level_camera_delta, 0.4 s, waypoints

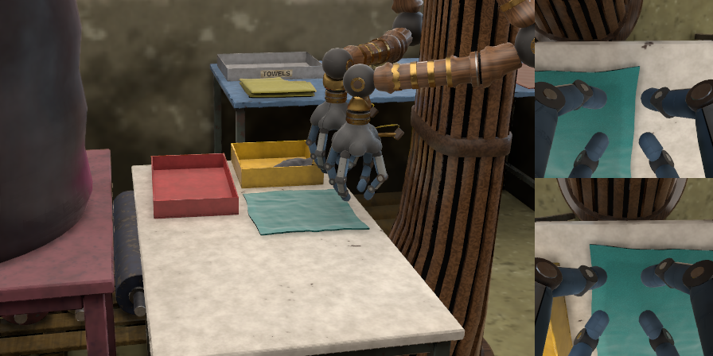R 193 701 1995, 0 100 0, -56 0 -83, 58, tips 0 -39 179, 39 0 179, 0 39 179, -39 0 179. L 230 702 1797, 0 100 0, 83 0 -56, 59, tips 0 39 179, 39 0 179, 0 -39 179, -39 0 179. Base. Camera 808, 0 35 94, 100 -1 0

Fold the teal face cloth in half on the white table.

R495580515499501500501t500500500m500500500r500500500 L494578512500501500500t500500500i500500500m500500500r500500500 B500500500
